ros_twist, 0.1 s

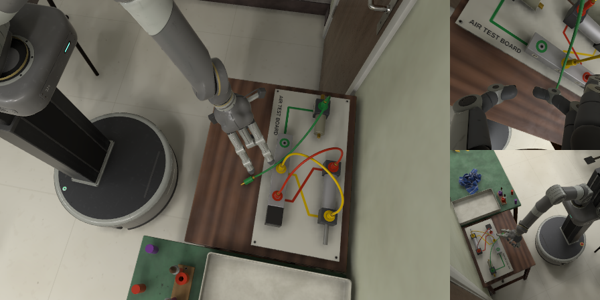R 667 51 95, 39 0 -92, 47 -86 20, 27, tips 0 -26 158, 30 122 159, 0 25 160, -30 125 157. Camera 715 -340 1008, -11 33 -94, 97 23 -3

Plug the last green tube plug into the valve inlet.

twist: {linear: {x: -0.037, y: -0.110, z: -0.015}, angular: {x: -0.35, y: 0.38, z: 0.35}}
gripper: {position: 0.027}
thumb: {thumb_x: 0.000, thumb_y: 0.000, thumb_z: 0.000}
index: {index_x: 0.000, index_y: 0.000, index_z: 0.000}
middle: {middle_x: 0.000, middle_y: 0.000, middle_z: 0.000}
ring: {ring_x: 0.000, ring_y: 0.000, ring_z: 0.000}
